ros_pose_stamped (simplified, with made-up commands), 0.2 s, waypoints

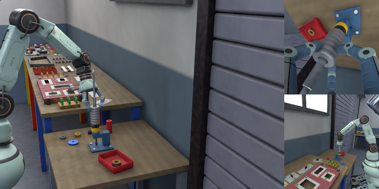R 396 -65 215, 0 -42 -91, 86 46 -21, 38, tips 0 -32 147, 15 8 142, -28 17 147. Base. Camera -319 -1431 753, 57 77 -29, 80 -60 0
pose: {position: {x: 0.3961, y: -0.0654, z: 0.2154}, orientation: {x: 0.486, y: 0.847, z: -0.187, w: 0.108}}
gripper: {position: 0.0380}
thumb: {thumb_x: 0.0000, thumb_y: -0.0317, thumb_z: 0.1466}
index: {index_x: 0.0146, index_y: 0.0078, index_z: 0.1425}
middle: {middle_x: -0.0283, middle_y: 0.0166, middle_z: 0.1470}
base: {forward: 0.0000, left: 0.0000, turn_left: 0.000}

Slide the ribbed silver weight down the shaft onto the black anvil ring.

pose: {position: {x: 0.3947, y: -0.0657, z: 0.2044}, orientation: {x: 0.486, y: 0.847, z: -0.188, w: 0.108}}
gripper: {position: 0.0229}
thumb: {thumb_x: -0.0010, thumb_y: -0.0147, thumb_z: 0.1406}
index: {index_x: 0.0116, index_y: 0.0058, index_z: 0.1415}
middle: {middle_x: -0.0063, middle_y: -0.0004, middle_z: 0.1359}
base: {forward: -0.0001, left: 0.0000, turn_left: 0.000}
